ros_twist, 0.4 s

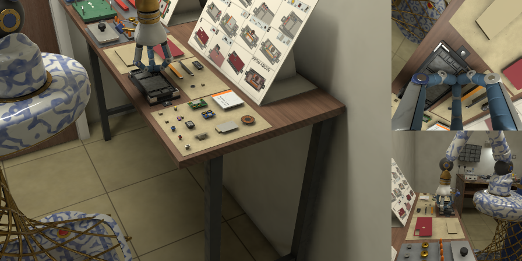R 424 69 825, 0 0 -100, 97 25 0, 3, tips 0 -9 133, 8 5 133, -9 5 133. Base. Camera 36 -980 1436, 36 72 -60, 89 -45 -2

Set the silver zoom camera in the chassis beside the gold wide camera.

twist: {linear: {x: 0.000, y: 0.000, z: 0.000}, angular: {x: 0.00, y: 0.00, z: 0.00}}
gripper: {position: 0.006}
thumb: {thumb_x: 0.000, thumb_y: -0.025, thumb_z: 0.017}
index: {index_x: 0.033, index_y: 0.017, index_z: 0.024}
middle: {middle_x: -0.033, middle_y: 0.017, middle_z: 0.023}
cmd_vel: {linear: {x: 0.000, y: 0.000}, angular: {z: 0.000}}
